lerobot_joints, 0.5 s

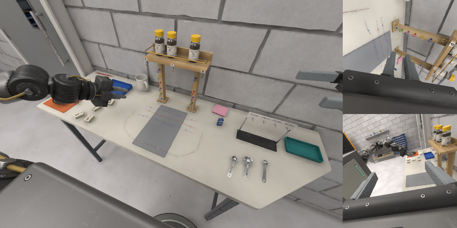R joints 58 44 -13 111 -66 40 -95, 463 -175 406, -7 99 -7, 99 7 -9, 110. L joints 38 92 -40 132 -31 -14 8, 495 397 207, 76 -35 -54, 49 -23 84, 20. Torso joints 730. Camera 125 29 576, 64 25 -72, 36 -93 0
{"right_j1.pos": 57.9, "right_j2.pos": 44.4, "right_j3.pos": -13.1, "right_j4.pos": 111.3, "right_j5.pos": -65.5, "right_j6.pos": 40.1, "right_j7.pos": -94.7, "right_grip.pos": 100, "left_j1.pos": 38.2, "left_j2.pos": 92.2, "left_j3.pos": -40.5, "left_j4.pos": 132.1, "left_j5.pos": -31.0, "left_j6.pos": -13.7, "left_j7.pos": 8.2, "left_grip.pos": 18, "t1.pos": 729.8}

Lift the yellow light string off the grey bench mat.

{"right_j1.pos": 57.8, "right_j2.pos": 44.5, "right_j3.pos": -13.1, "right_j4.pos": 111.2, "right_j5.pos": -65.5, "right_j6.pos": 40.2, "right_j7.pos": -94.7, "right_grip.pos": 100, "left_j1.pos": 37.8, "left_j2.pos": 64.6, "left_j3.pos": -45.1, "left_j4.pos": 118.2, "left_j5.pos": -28.5, "left_j6.pos": -27.6, "left_j7.pos": 1.4, "left_grip.pos": 18, "t1.pos": 729.8}
